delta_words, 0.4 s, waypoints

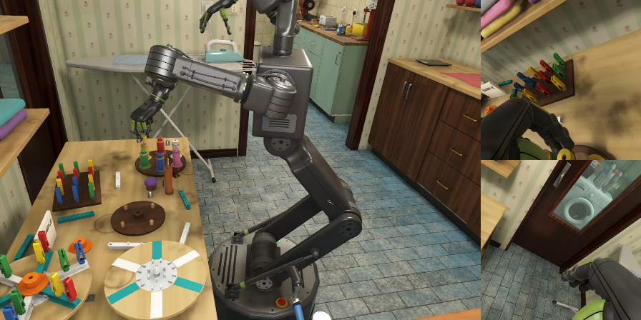R -93 231 1549, 0 100 0, -100 0 6, 96, tips 15 -12 123, 21 106 124, 4 106 125, -13 107 122, -28 104 102. L -328 547 1139, -1 100 0, 72 0 69, 13, tips 15 -31 124, 24 -58 125, 7 -60 126, -10 -42 58, -22 -41 52. Base. Camera 1437, 3 49 87, 100 -5 0

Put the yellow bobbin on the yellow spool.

R right 0 tipaway 0 L down 2 tipaway 0 close 13t501495499i500502499m500503499r500500502l500500501 B500500500
